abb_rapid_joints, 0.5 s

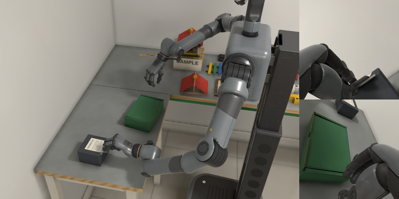R joints 27 70 -51 123 61 -44 0, 496 -166 139, 2 -4 -100, 56 83 -2, 22, tips 17 28 124, 25 66 125, 6 67 125, -14 67 121. L joints 4 54 -43 77 -100 -44 160, 581 321 86, 83 1 -56, -56 0 -83, 0, tips 17 -38 123, 24 -51 125, 6 -52 124, -13 -50 121. Torso joints 753. Base. Camera 81 1265 1152, 24 -76 -61, -96 -30 -1
T_ROB_R: MoveAbsJ [27.1,69.8,-50.8,122.6,60.6,-44.1,-0.1], vmax, fine, tool0;
T_ROB_R: g_MoveTo 22.4;
T_ROB_R: Set_thumb [17.0,27.6,123.6];
T_ROB_R: Set_index [25.3,66.1,124.5];
T_ROB_R: Set_middle [5.6,66.8,125.0];
T_ROB_R: Set_ring [-14.4,66.9,120.8];
T_ROB_L: MoveAbsJ [4.1,54.4,-43.2,77.4,-100.1,-43.9,160.1], vmax, fine, tool0;
T_ROB_L: g_MoveTo 0.0;
T_ROB_L: Set_thumb [16.6,-38.4,122.6];
T_ROB_L: Set_index [23.8,-51.2,124.9];
T_ROB_L: Set_middle [5.6,-51.8,124.2];
T_ROB_L: Set_ring [-12.8,-50.2,121.1];
Set_torso [753.3];
Set_base [0.0,0.0,0.0];

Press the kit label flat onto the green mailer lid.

T_ROB_R: g_MoveTo 22.1;
T_ROB_R: Set_index [25.2,66.3,124.6];
T_ROB_R: Set_middle [5.6,66.9,124.8];
T_ROB_R: Set_ring [-14.1,66.9,120.5];
T_ROB_L: MoveAbsJ [3.3,57.4,-39.7,83.8,-94.7,-39.8,155.0], vmax, fine, tool0;
T_ROB_L: g_MoveTo 0.6;
T_ROB_L: Set_thumb [19.9,-60.6,113.1];
T_ROB_L: Set_index [23.0,-35.7,117.9];
T_ROB_L: Set_middle [5.6,-44.7,120.6];
T_ROB_L: Set_ring [-12.9,-45.7,119.3];
